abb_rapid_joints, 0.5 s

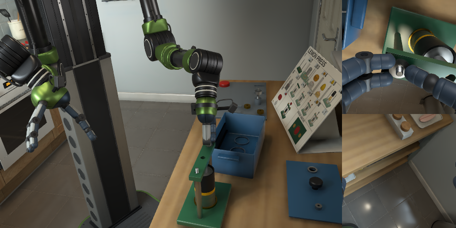R joints 34 -11 135 41 -105 53, 455 -356 333, 67 -24 -71, 1 -95 32, 126, tips 0 -75 146, 12 74 147, -12 74 147. L joints -19 16 85 23 -66 142, 586 3 183, 3 0 -100, 59 -80 2, 10, tips 0 15 129, 12 -13 131, -12 -14 131. Torso joints 828. Base. Camera 1102 -579 707, -67 58 -47, 69 72 -9
T_ROB_R: MoveAbsJ [33.5,-11.2,135.2,41.3,-105.3,52.7], vmax, fine, tool0;
T_ROB_R: g_MoveTo 126.1;
T_ROB_R: Set_thumb [0.0,-74.9,145.6];
T_ROB_R: Set_index [11.5,73.7,146.7];
T_ROB_R: Set_middle [-11.5,73.7,146.7];
T_ROB_L: MoveAbsJ [-19.3,15.7,85.0,22.9,-65.8,142.4], vmax, fine, tool0;
T_ROB_L: g_MoveTo 10.5;
T_ROB_L: Set_thumb [0.0,14.5,129.1];
T_ROB_L: Set_index [11.5,-12.6,131.2];
T_ROB_L: Set_middle [-11.5,-13.6,131.4];
Set_torso [827.5];
Set_base [0.0,0.0,0.0];

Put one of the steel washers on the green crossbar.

T_ROB_R: Set_index [11.5,73.6,146.8];
T_ROB_R: Set_middle [-11.5,73.6,146.8];
T_ROB_L: g_MoveTo 19.0;
T_ROB_L: Set_thumb [0.0,19.5,129.3];
T_ROB_L: Set_index [11.5,-17.4,131.2];
T_ROB_L: Set_middle [-11.5,-18.5,131.5];
Set_base [-0.1,0.0,0.0];
